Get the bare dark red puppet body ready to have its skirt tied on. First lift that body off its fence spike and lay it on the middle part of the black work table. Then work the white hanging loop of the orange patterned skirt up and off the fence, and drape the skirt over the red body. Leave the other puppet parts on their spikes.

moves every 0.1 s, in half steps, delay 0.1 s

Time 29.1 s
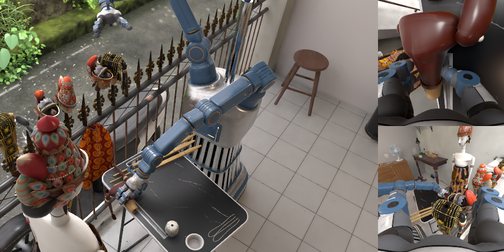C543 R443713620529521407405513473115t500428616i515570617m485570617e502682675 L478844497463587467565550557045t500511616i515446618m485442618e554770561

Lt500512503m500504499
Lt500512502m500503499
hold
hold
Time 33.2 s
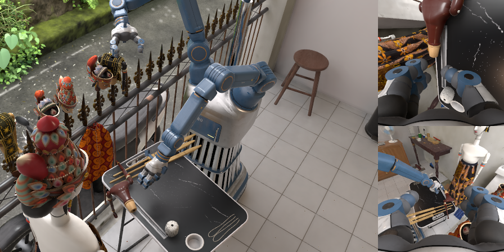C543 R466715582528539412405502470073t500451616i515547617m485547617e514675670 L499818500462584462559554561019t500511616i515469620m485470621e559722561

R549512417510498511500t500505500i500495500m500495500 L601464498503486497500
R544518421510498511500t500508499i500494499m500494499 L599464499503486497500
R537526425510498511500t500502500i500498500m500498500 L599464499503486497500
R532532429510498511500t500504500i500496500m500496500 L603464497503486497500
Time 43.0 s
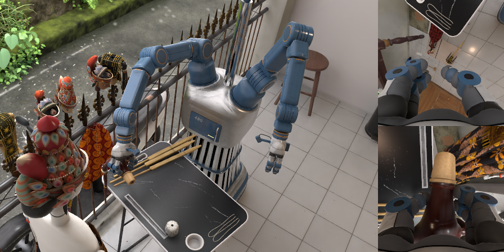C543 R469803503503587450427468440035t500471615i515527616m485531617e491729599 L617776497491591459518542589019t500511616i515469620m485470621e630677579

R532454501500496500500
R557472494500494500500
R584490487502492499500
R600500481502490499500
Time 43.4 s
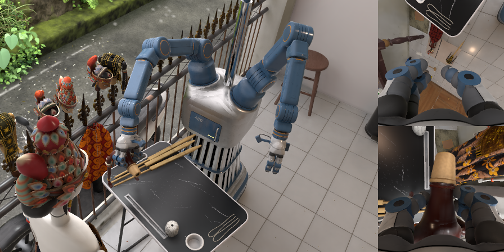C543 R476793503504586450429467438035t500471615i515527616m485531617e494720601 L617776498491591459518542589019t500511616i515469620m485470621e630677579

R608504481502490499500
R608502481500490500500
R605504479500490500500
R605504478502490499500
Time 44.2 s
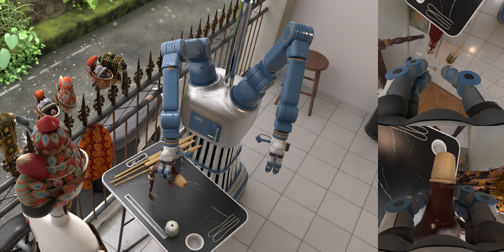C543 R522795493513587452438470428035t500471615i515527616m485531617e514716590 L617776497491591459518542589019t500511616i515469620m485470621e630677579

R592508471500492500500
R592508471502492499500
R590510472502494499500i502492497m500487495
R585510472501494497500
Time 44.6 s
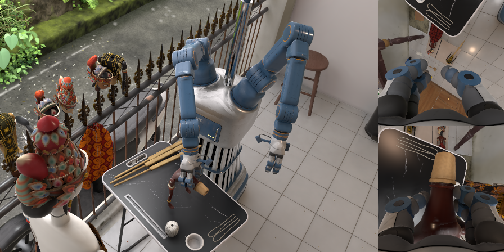C543 R543797487516587454442471424035t500471615i515527616m485531617e526722584 L617776497491591459518542589019t500511616i515469620m485470621e630677579

R574508476
R559506481500496500500
R542504487500496500500
R529502492
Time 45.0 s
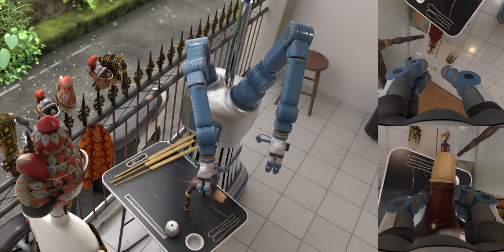C543 R559800481518588456445472422035t500471615i516527616m485531617e537730579 L617776497491591459518542589019t500511616i515469620m485470621e630677579

R513500495
hold
hold
hold
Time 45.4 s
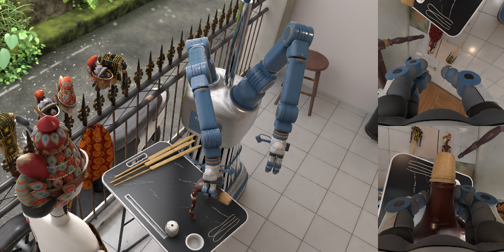C543 R563800480519588456445472421035t500471615i516527616m485531617e540733578 L617776497491591459518542589019t500511616i515469620m485470621e630677579

R492502507
R482508515
R466514523
R456518531
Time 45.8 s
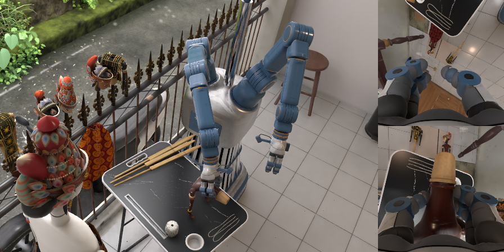C543 R560802482519588456445472421035t500471615i516527616m485531617e538731579 L617776497491591459518542589019t500511616i515469620m485470621e630677579

R449520535502500499500
R446524538504500499500
R448526538504500499500
R449530535504500499500i500492498
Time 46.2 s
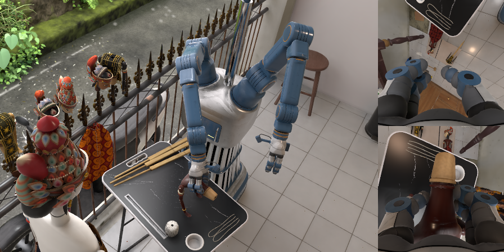C543 R547808491520588457445474421035t500471615i516527616m485531617e526725582 L617776497491591459518542589019t500511616i515469620m485470621e630677579

R451534535505500496500
R453538534505500496500
R458542530506500498500
R466546523506500498500
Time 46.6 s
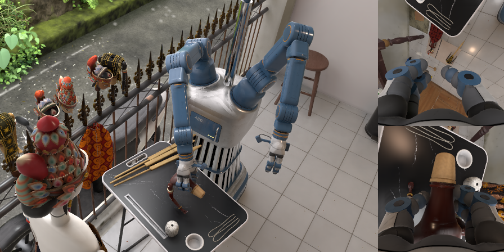C543 R538815497522589460444477420035t500471615i515527617m484531617e518726584 L617776497491591459518542589019t500511616i515469620m485470621e630677579

R473550518505498496500
R476550517505500496500
R479548514506500498500
R487546511504500499500
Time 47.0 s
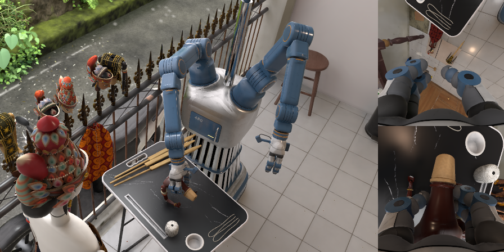C543 R532827501524590463444482419035t500472615i515527617m485530617e512733584 L617776498491591459518542589019t500511616i515469620m485470621e630677579

R492544507503500497500t500510496i501493497m500489496
R491540505503500497500t500507498i501495498m501491497
R493536505
R495532504502500499500t500507498i500495499m502490497
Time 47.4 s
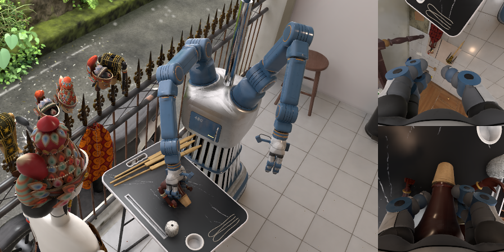C543 R529836503526590466444485419032t500473614i516526616m484529617e510741584 L617776497491591459518542589019t500511616i515469620m485470621e630677579

R497528503t500508498
R500532506t500510497i500494499m502489496
R505532507t500512495i499492497m500490497
Rt500513494m500490496
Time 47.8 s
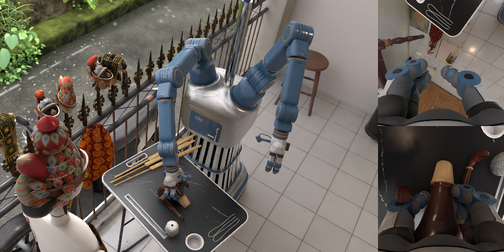C543 R528838502527591468444488418032t500473615i517526616m485528617e510745583 L617776498491590458518543589019t500511616i515469620m485470621e630677579

hold
hold
R512520504494500500500
R517510500491500499500
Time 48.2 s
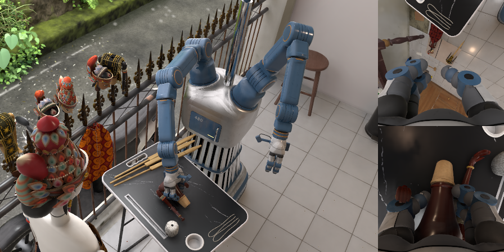C543 R528839502528591468444488418032t500473615i517526616m485528617e510746583 L617776498491591459518542589019t500511616i515469620m485470621e630677579

R521498494487498498500
R524486491483498495500
R521474488483498495500
R520468484483498495500t500511495i499493497m500491496
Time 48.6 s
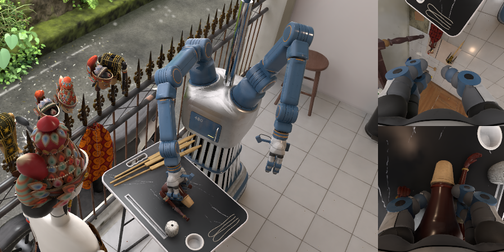C543 R532837501531588463446485418032t500473615i517526616m485528617e508745584 L617776497491591459518542589019t500511616i515469620m485470621e630677579

R521470482485496493500t500508496i499495498m500493497
R526476482487496492500
R529480479487496492500t500509496i499494498m500492497
R534482477487494492500t500511496i499493498m500491497
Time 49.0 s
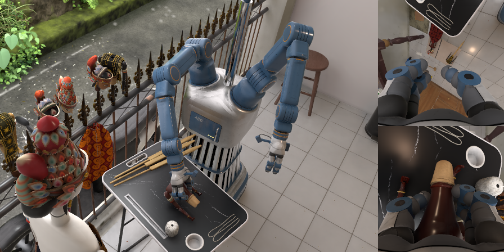C543 R538830496537581454447478418032t500473615i517526616m485528617e506744585 L617776497491591459518542589019t500511616i515469620m485470621e630677579

R536486476487494492500t500512494i498492497m500490496
R534488477487494492500t500513494i498491497m500489496
R527490482489496493500t500514494m500488496
R519492487492498494500i499490497
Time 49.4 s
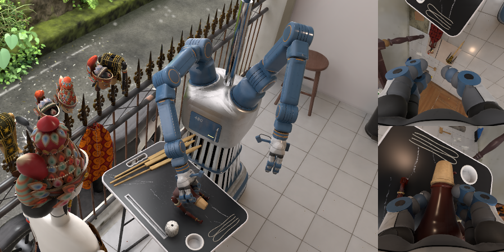C543 R545828491543574449449473418032t500473615i516526616m484528617e506748584 L617776497491591459518542589019t500511616i515469620m485470621e630677579

R511496494
hold
R500498500
hold
R498500501
R493506505
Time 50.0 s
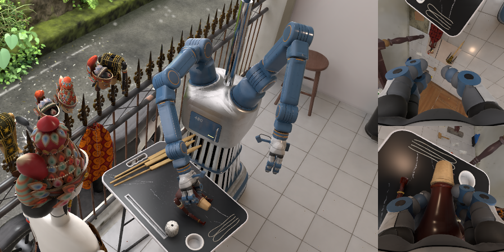C543 R546828490545572447449472418031t500473615i516525616m484528617e506750584 L617776497491591459518542589019t500511616i515469620m485470621e630677579

R489512510
R484516514
R478518516
R475516520
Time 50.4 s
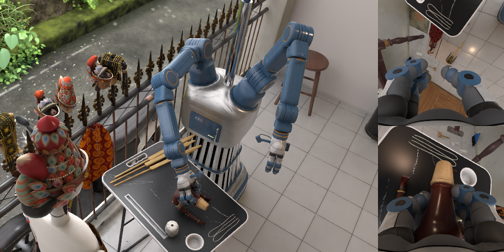C543 R544830492545572447449472419031t500473615i516525617m484528617e504751585 L617776497491591459518542589019t500511616i515469620m485470621e630677579

R472514523
R470512523
R471514521
R474514518
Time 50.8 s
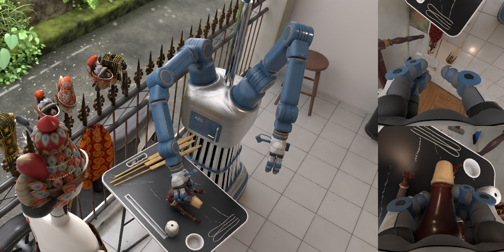C543 R538834497545572448449472418032t500473615i516526617m484528617e499752589 L617776498491591459518542589019t500511616i515469620m485470621e630677579

R476514517t500512494i499492496m502490495e476516517
R478516516t500514493i499490496m502489495e476518517
R480516516i499491496e483510512
R481514513e488508508
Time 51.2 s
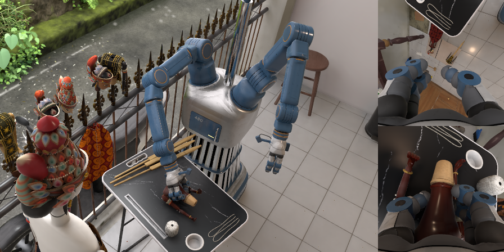C543 R533837500545572448449473418032t500472616i516525616m484527617e493755592 L617776498491591459518542589019t500511616i515469620m485470621e630677579

R483516512e490508508
R487516511e489512510
R487518511e492510507
Re496512501
